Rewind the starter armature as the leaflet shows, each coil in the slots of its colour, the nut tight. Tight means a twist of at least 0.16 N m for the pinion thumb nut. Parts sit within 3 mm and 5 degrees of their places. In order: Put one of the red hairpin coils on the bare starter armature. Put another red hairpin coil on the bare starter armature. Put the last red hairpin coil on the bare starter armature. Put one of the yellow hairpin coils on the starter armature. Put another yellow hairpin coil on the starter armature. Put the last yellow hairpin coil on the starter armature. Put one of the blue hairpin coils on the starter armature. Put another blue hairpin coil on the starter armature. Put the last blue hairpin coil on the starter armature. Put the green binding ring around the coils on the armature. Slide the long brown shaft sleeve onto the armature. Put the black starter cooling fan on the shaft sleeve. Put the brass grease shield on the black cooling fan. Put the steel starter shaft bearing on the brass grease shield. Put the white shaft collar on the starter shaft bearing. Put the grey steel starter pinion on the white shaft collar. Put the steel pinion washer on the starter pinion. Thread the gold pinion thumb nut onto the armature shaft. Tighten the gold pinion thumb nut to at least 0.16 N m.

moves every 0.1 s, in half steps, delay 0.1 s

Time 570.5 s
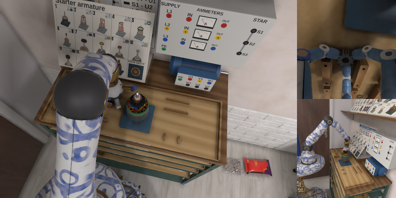C561 R469694355500600500442500418026t500477632i517510633m483510632e471578292

R505404497500510500500
R511384493500514500500t500505498i496495497m504497498
R519374487500518500500i495495496m505496497
R529374478498522501500t500506497i494494496
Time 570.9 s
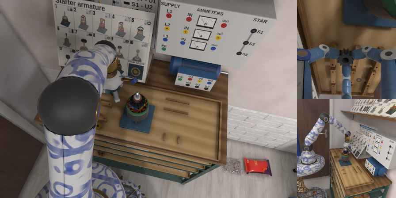C561 R471673353500600501436501423026t500477633i517510633m483510632e468571280

R540378471498522501500
R550384464498522501500
R562394454498522501500
R573412447498520501500
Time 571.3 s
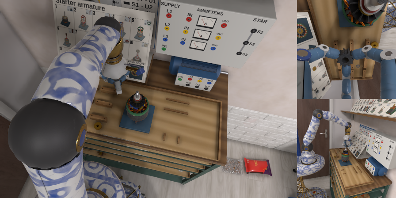C561 R480648347500600501425501434025t500477633i517509633m483510632e466565267

R578434444498518501500
R568466451498514501500
R545502467
R523518486498504499500
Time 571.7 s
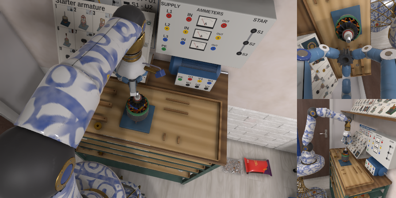C561 R494638335499600501418500443025t500477633i517509633m483510632e465564260

R509512495
hold
hold
hold
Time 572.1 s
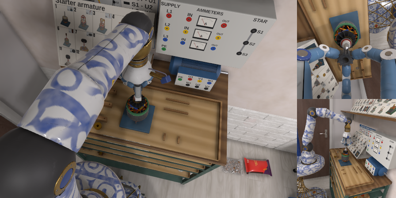C561 R496640335500600500417500444025t500477633i517509633m483510632e466564260

R499502498499500498500i495494496m504496498
R497506497500500494500
R497510497502500493500
R498510499501500496500
R500510500
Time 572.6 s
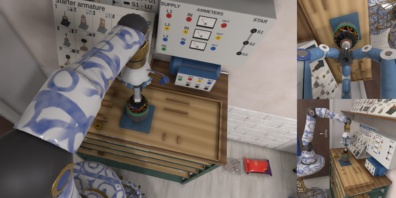C561 R495641334503600501417503444026t500477633i518509633m483509632e465563259

R500510500
R500508500
R502506499
R502506499
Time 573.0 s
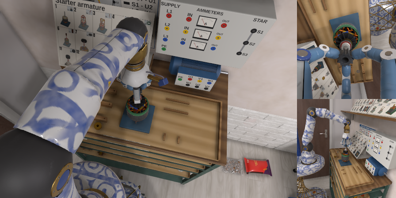C561 R495643334504600500417503444026t500477633i518509633m483509632e465564260

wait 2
Ri495494496m503496498
hold
R500502500
R500514500
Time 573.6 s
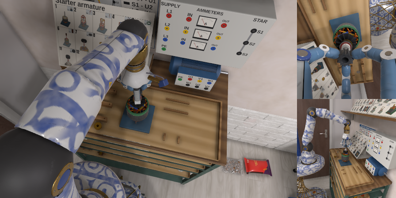C561 R495644334504600500417503444026t500477633i518509632m482509632e465564260

R498524501
R498526501
R500520500
R502514499
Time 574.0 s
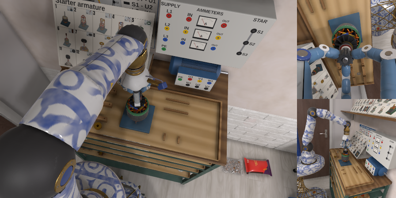C561 R495649334504600500417503444026t500477633i518509632m482509632e466564261

R502508499
R500506500
Rt500504498i497497498m502497499
Rt500501500i499499500m500499500
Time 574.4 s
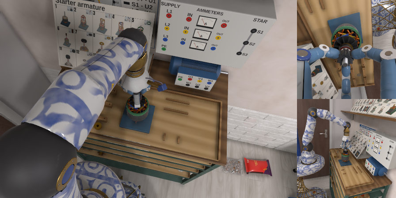C561 R495650334504600500417503444026t500477633i518509632m482509632e466564261

Rt500499500i501500500m499500500
Rt500498500i502501500m499501500
Rt500498499m498501499
Rt500498499i502501499m498501499
Rt500498500i503501500m497501500
